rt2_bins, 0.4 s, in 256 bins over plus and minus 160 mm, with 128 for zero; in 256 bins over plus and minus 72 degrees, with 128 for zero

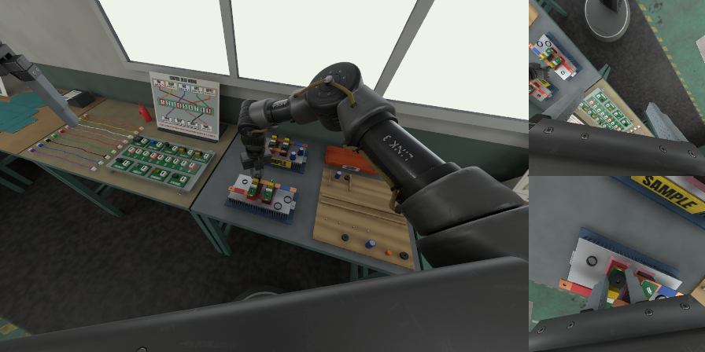R 589 -44 944, 0 0 -100, 19 -98 0, 30. L 400 321 1362, 0 0 -100, -22 98 0, 110. Base. Camera 124 -10 1531, 61 -8 -79, -14 -99 0

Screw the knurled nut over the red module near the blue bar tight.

0 128 125 128 127 128 62 215 128 128 128 128 128 128 0 128 128 128
